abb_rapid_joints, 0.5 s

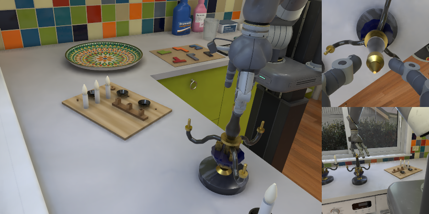R joints -65 31 -40 84 -3 84 128, 534 360 264, 2 2 -100, -63 -78 -2, 41, tips 0 -33 176, 30 109 168, 0 31 178, -30 109 169. Torso joints 835. Camera 1015 836 609, -40 -76 -50, -90 44 5
MoveAbsJ [-64.7,30.9,-39.7,84.3,-3.3,83.9,127.5], vmax, fine, tool0;
g_MoveTo 40.8;
Set_thumb [0.0,-33.4,176.0];
Set_index [30.3,109.1,168.3];
Set_middle [0.0,30.6,177.8];
Set_ring [-30.3,108.6,168.7];
Set_torso [835.2];

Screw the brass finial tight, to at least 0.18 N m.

MoveAbsJ [-64.1,29.9,-39.9,80.9,-6.2,89.6,125.9], vmax, fine, tool0;
g_MoveTo 42.7;
Set_thumb [0.0,-34.1,175.9];
Set_index [30.3,123.3,157.8];
Set_middle [0.0,31.9,177.8];
Set_ring [-30.3,125.7,156.6];
